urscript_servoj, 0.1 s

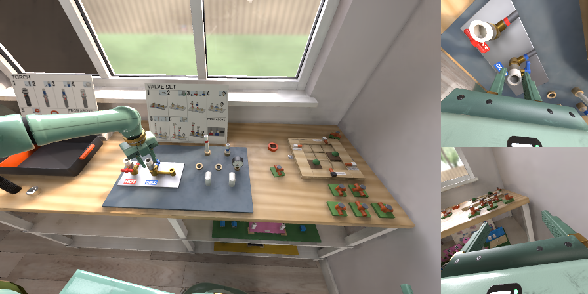R joints -47 62 -20 91 -77 -83 12, 237 -531 30, 98 -20 -7, -20 -98 -3, 110. L joints 90 60 -103 92 110 -84 -70, 485 371 104, 0 -1 -100, 80 -61 0, 35. Torso joints 337. Camera 146 14 595, 69 12 -71, 18 -98 0
servoj([-0.8213, 1.0799, -0.3450, 1.5823, -1.3372, -1.4501, 0.2047]) # right
rq_move(0) # right
servoj([1.5693, 1.0470, -1.7986, 1.6098, 1.9225, -1.4674, -1.2174]) # left
rq_move(175) # left
set_torso([0.337])

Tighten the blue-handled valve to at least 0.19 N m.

servoj([1.5868, 1.0461, -1.8210, 1.6120, 1.9240, -1.4554, -0.7747]) # left
